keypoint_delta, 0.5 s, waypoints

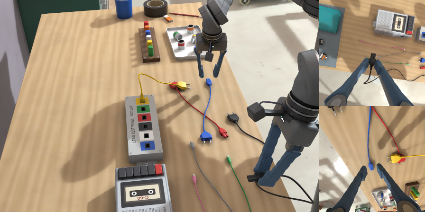R 144 814 1311, -1 97 23, -100 -1 0, 32. L 194 646 639, -29 96 -3, -10 0 99, 18. Camera 883, -2 59 81, 100 4 0

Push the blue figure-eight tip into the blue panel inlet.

R506555510500496513500497509 L500500500502500482498500518
